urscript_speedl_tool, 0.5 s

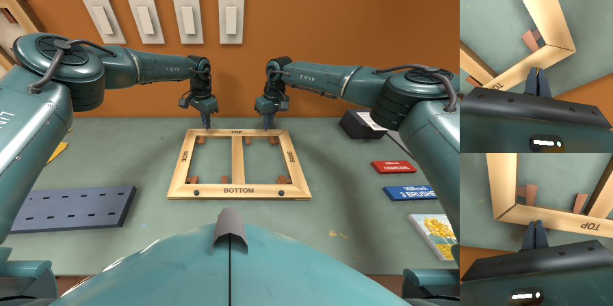R 147 373 494, 1 100 0, -93 0 -38, 3. L -93 369 496, 1 100 0, -69 1 72, 3. Base. Head 0 47. Camera 1218, 0 73 68, 100 0 0

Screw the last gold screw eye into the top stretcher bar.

speedl(in_tool([-0.001, 0.000, 0.006, 0.00, 0.00, 1.47]), a=5) # right
rq_move(255) # right
speedl(in_tool([0.000, 0.000, 0.004, 0.00, 0.00, 1.48]), a=5) # left
rq_move(255) # left
set_base([0.000, 0.000, 0.000])
set_head([0.00, 0.00])
